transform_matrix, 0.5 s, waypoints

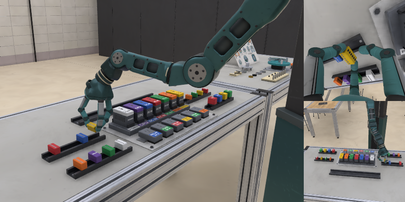R 403 443 856, -8 12 -99, -44 -90 -7, 37, tips 0 -30 152, 17 10 149, -26 15 152. Base. Camera -532 512 1245, 91 -26 -31, -27 -96 2
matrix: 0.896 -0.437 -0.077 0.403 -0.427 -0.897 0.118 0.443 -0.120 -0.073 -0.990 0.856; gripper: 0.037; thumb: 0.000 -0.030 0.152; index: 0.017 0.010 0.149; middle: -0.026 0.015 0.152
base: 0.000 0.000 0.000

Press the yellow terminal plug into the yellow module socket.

matrix: 0.897 -0.437 -0.075 0.403 -0.427 -0.897 0.119 0.442 -0.119 -0.075 -0.990 0.845; gripper: 0.022; thumb: 0.000 -0.022 0.150; index: 0.017 0.011 0.149; middle: -0.016 0.009 0.149
